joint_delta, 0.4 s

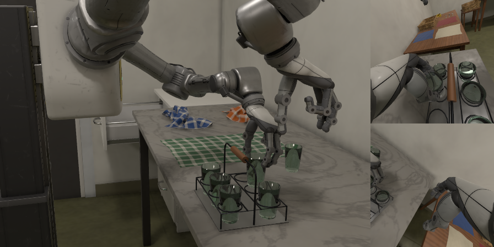R joints 107 107 -110 134 -110 50 -124, 450 -352 1100, 0 1 -100, 100 1 0, 79, tips 11 4 134, 25 99 136, 7 98 135, -11 43 71. L joints 49 30 -63 117 57 -62 27, 484 -86 932, -23 -11 -97, -42 91 0, 48, tips 13 -19 134, 26 -83 136, 7 -83 135, -11 -46 60. Torso joints 786. Base. Camera 17 -1043 1319, 26 93 -26, 96 -27 0

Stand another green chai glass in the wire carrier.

R500500500500500500500501t500500500i500500500m500500500r500500499 L492498495491494508492485t500483497i499510498m500509498r500501501 B500500500
